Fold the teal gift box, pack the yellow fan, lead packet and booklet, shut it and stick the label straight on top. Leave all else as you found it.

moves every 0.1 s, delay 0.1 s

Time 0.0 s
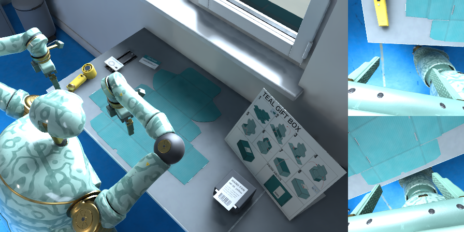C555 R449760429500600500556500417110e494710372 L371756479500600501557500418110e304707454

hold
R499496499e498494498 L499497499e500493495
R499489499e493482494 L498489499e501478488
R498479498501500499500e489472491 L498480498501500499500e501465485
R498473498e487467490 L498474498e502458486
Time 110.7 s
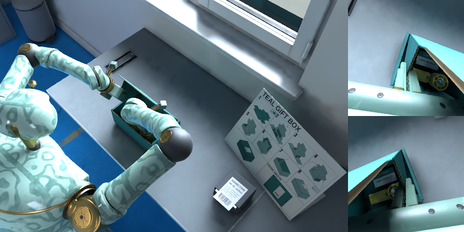C555 R482776435537585537561507421003e498691366 L442775474536585538578494438002e357727484

R495518496513500486500e501531524 L494518495512501486500e492516500
R500510496504496489500e505525511 L494510499509505495500e489517500
R504503495496493491522e509517498 L494503503508509503521
R504500497495495495500e507508495 L495500503505507504500
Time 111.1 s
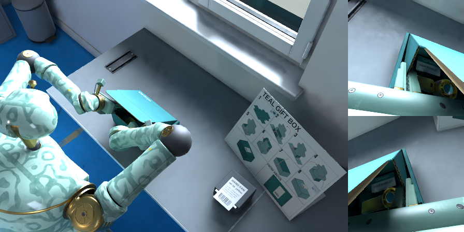C555 R479784432552567553565508425003e499702374 L439783472552567553575493435002e353736484

R502499499497498498500e502502498
hold
R500498499 L499498499
R495493493e501502498 L494492494
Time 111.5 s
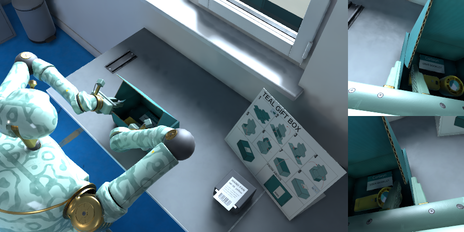C555 R480784431553567552569501428025e501704372 L438783473553566553571499430023e350737484

R489486488e502501496 L488485489
R484480484e498492497 L484480485
R483478484 L483479484
R489485489 L488486490
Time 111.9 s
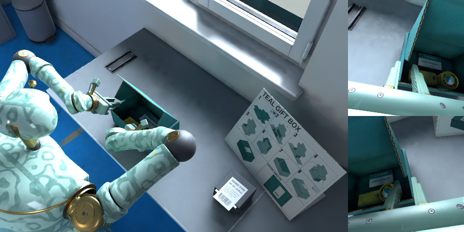C555 R476779427553567552569501428025e501703371 L434778469553566552571498430023e349734485

hold
hold
R500500500
L500499499
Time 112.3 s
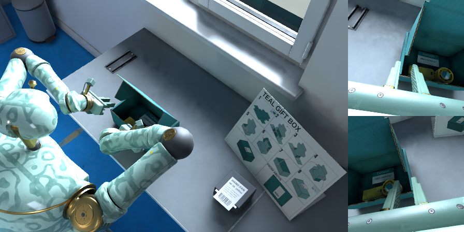C555 R474775424553567552569501428025e500699371 L431775466553567552571498430023e348732485

hold
R497492501499499499530 L495499504498501503500
R492479504498497499500 L487497513493501509500
R485465512494491496500 L479495522487500515500
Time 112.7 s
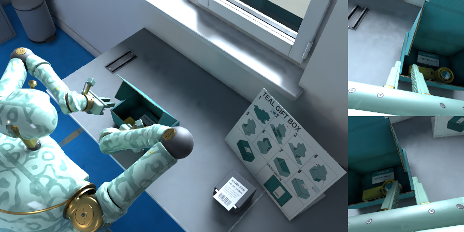C555 R473774424553567552570501428045e499698371 L431775466552568551571499430023e348731485

R481457521487482492500 L475495528482500519500
R480456525481474490500 L479499532478501520540
R480460522478469489500 L488505533475502519540
R481467516477467488500 L499512531474503517540
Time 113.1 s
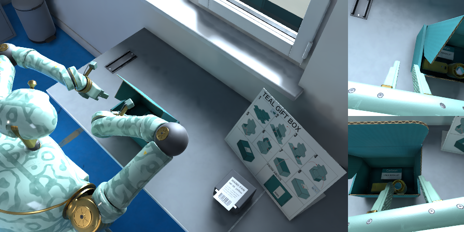C555 R466758432547571552583483448055e495689368 L422774478533589532571499430044e336725484

R483472511477467487500e498500503 L507519528473503515540
R485475508477467487500e498501505 L513525519477502512526
R488477506477467487500 L518530504486501508500
R491476508477467487500 L515530494494500504500
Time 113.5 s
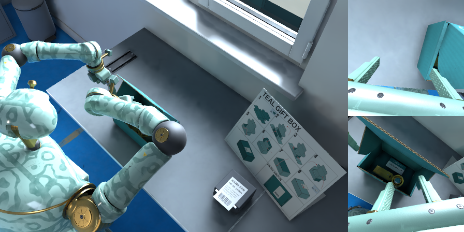C555 R459745437537580547591458500055e494688368 L423781490513599495570487429110e344727485

R494475513477467488500 L508526494
R499477523480472490500 L502518498
R507481534486481492500
R515499536493489495500 L499507500
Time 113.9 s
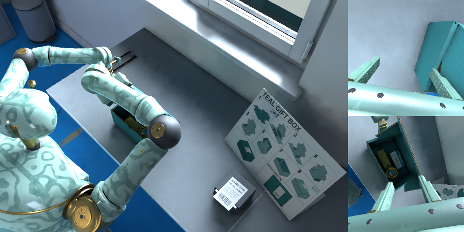C555 R456735443533588535570453553055e490688374 L428790488511599489570485430110e351732485

R519526529
R518540519
R515538514e511532509
R510526510501500500460
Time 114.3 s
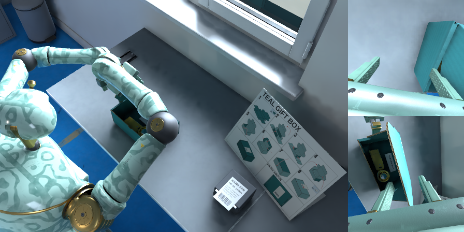C555 R463742455533589532563454563055e490697381 L428791488512599488570483430110e350733485

R505513505501500500460
R501503501501500500466
R500499499
hold
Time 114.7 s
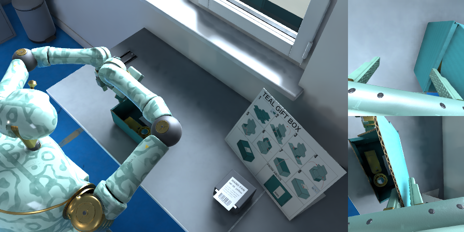C555 R465749458533589533563453563015e492703383 L428791488512599488570483430110e350733485

hold
hold
hold
R500501499507500493500
R499502498514500486500
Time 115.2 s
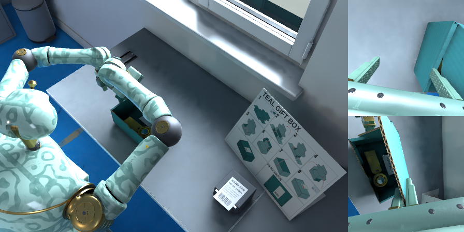C555 R465749458534588534562452562003e492703383 L428791488512599488570483430110e350733485

R498503497519500480500
R498504497522500477500
R499505497524500475500
R500505498524501474500
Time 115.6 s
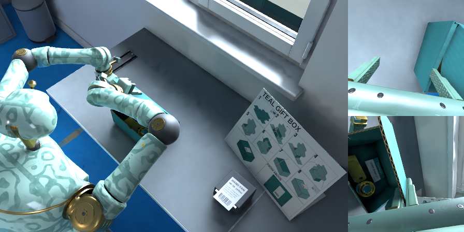C555 R464750456555562556544421543003e490700383 L428791488512599488570483430110e350733485

R500506499525501473500e467498526
R500506499525501473500e461503531
R501507500523500474500
R501506501522500476500
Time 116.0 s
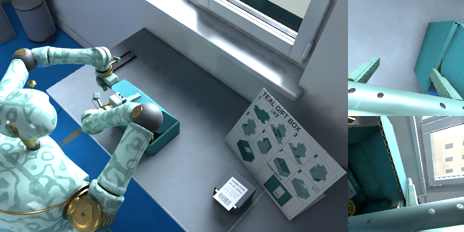C555 R463753455571513570510401509003e478699392 L428791488512599488570483431110e350733485

R501506501518500480500
R500505501513500485500
R500503501507499491500
R500502501501499497540
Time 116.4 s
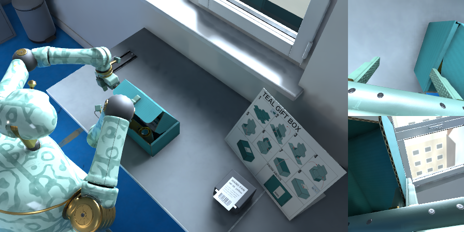C555 R463754455570477568484403483003e455702402 L428791488512599488570483431110e350733485

R500500501492500506540
R500498500485500514537
R501495500481500519500
R501494500479500521500
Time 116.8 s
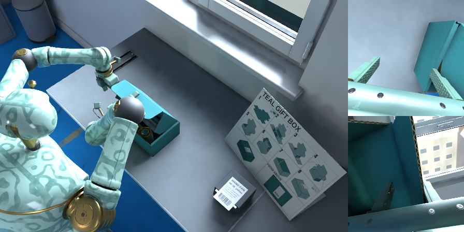C555 R463754455571494570496400496054e463702400 L428791488512599488570483431110e350733485

R500494500478500522500 L497506500
R497493498478499523500
R488490489478499523500
R480487481478499522500
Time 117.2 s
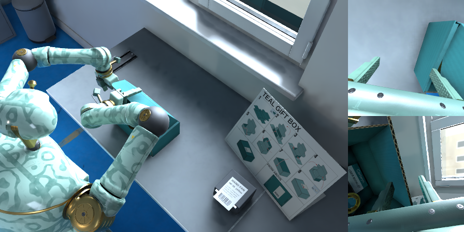C555 R463751455566538565527407526054e482700389 L428791488513599488570483431110e350733485

R477483478479500521500
R479481480481500519500e505486486
R484482485484500516500e506492489
R490486490487500513460
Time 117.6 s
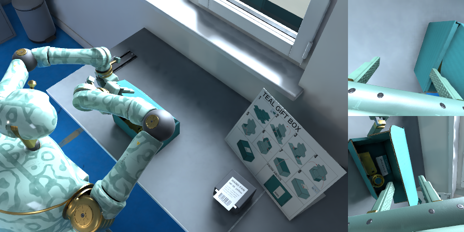C555 R454744446550571550550430550054e487693382 L428791488513599489570483431110e350733485

R496492496492501508460
R499497499497501503460
R500500500500500500475
R500500500
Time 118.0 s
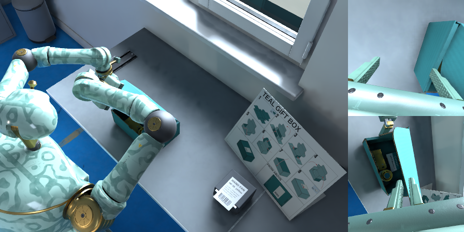C555 R452741444543580542557440556000e488692380 L428791488513599489570483431110e350733485

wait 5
R499500501
hold
hold
hold
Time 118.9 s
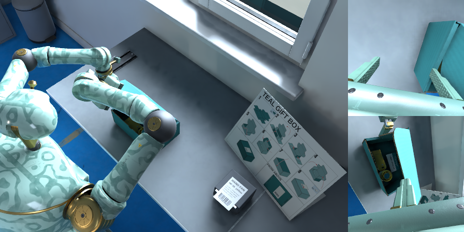C555 R452741445543580543556439556000e488692380 L428791488513599489570483431110e350733485

R512502517498501501500
R521505532497502503500
R516511525
R503515506
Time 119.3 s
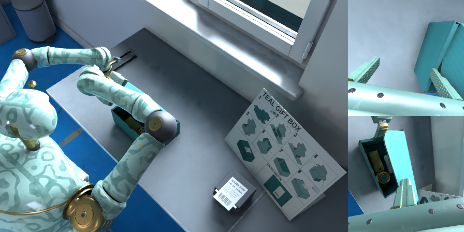C555 R456742451542582540559442557000e488696382 L428791488513599489570483431110e350733485

R494521495
R492528492
R492535493e502519508
R493539494
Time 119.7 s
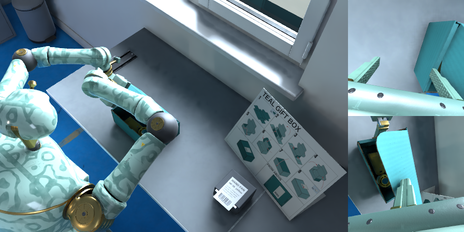C555 R456750451541582540559442557000e489700384 L428791488513599489570483431110e350733485

R491546492
R490550491
R494547494
R499540499
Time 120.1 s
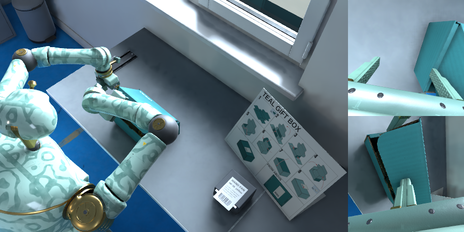C555 R452768448541582540559442556000e489710388 L428791488513599489570483431110e350733485

R502532502
R502525502
R501517501
R500513500
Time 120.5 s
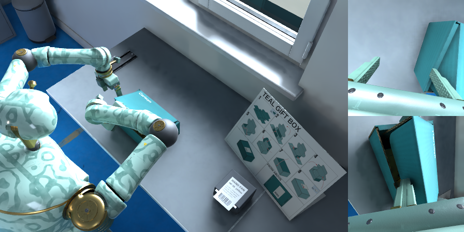C555 R451782447541582540559442557000e489718391 L428791488513599489570483431110e350733485

R499512499e501511501
R497512497
R493504493
R489493489
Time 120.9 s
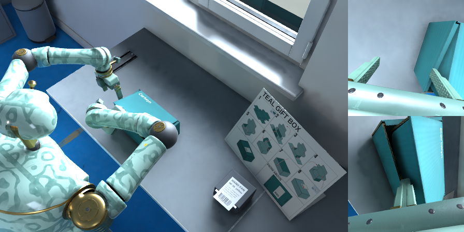C555 R450787446541582540559443557000e489722392 L428791488513599489570483431110e350733485

R490476491
R494464495
R497473498
R499489499
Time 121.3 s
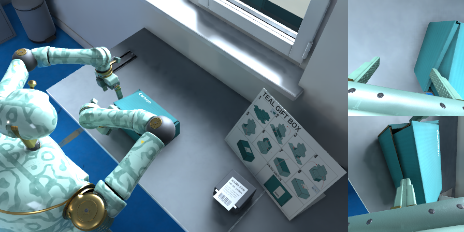C555 R446779442541582540559442557000e487714392 L428791488513599488570483431110e350733485

hold
hold
R507493505497500503500 L499493502
R515486510493500507500 L499480504502502503500
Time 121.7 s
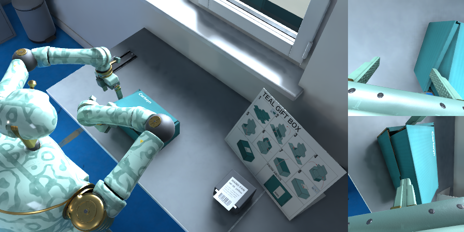C555 R446776442541582540559442557000e486712391 L428791488513599488570483431110e350733485

R523481514489500511500 L495472508
R525482516487500514500 L489473511
R521494515485500516500 L485473515
R514511511486500515500e506524500 L485472516
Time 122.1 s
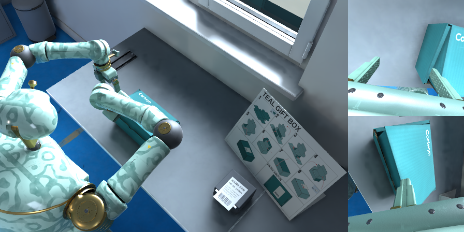C555 R454770447529592527566460564000e493713386 L426781491510599490569485430110e349728485

R504522503491500509500 L488478513
R497526496 L492486507
R494525494 L495493502
R495524494501500500500 L498497501501500500500
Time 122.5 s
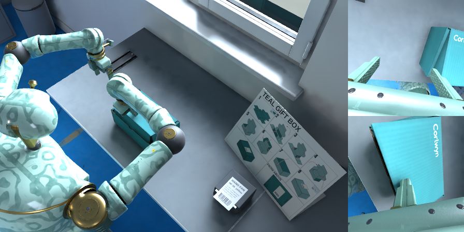C555 R457777450515598514570480568000e495722386 L421773496510599490569486429110e346723485

R496522496
R497519497
R498516497
R498512498
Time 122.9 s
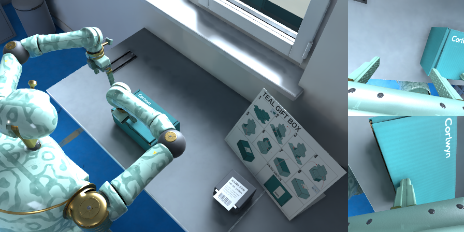C555 R456786448515598515570479568000e495728386 L421772497510599490569486429110e345723485

R499509498
hold
R499493499
R500481500
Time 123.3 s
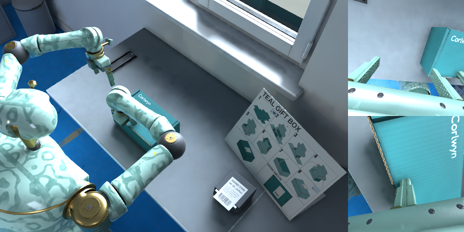C555 R456789448515598515570479568000e495730386 L421772496510599490569486429110e345723485

R501469500
R500465500
R500476500
hold
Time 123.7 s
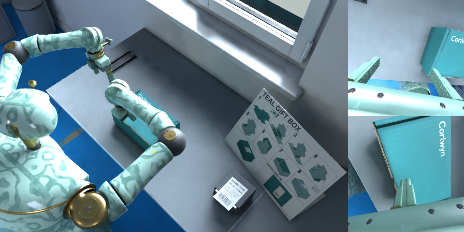C555 R456779448515598515570479568000e495722386 L421772496510599490569486429110e345723485

R500499499
hold
R501497498500500500536 L501498498500500500460
R509487495502500498500 L510493491501500501460
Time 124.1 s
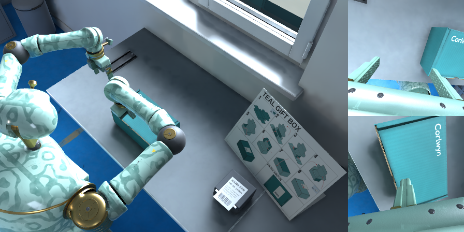C555 R456777448515598515570479568000e495721386 L421772497510599490569486429110e345723485

R520476489504500496500 L522490483502500502460
R535470478506500494500 L536492472503501503460
R547471469507500493500e530487455 L545498465504500504500
R552476463507500492500e532493446 L549502461504500504500
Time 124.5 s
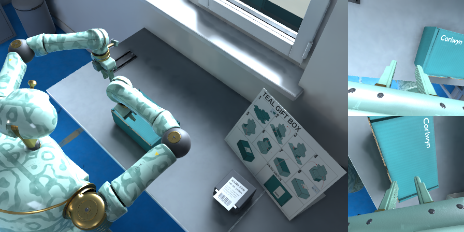C555 R464768443520596520569472567036e500715378 L429769490508599493569489429030e354720484

R553480459507500492500e529499441 L549504461504500504500
R552484457506500492500 L544504464504500503500
R551488455506500492500 L538504469503500502500
R550491455507500492500 L527503479502500501500
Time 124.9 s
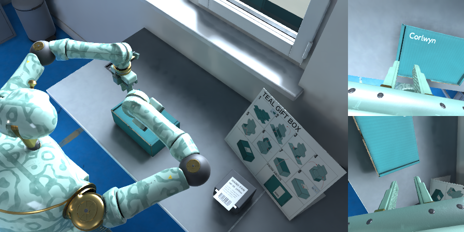C555 R486760427530591530565458563036e513714354 L449771475501600498570498429030e377717477

R550494454507500493500 L517501487
R548497452507500493500 L508500494
R547499450507500492500
R545502449507501491500
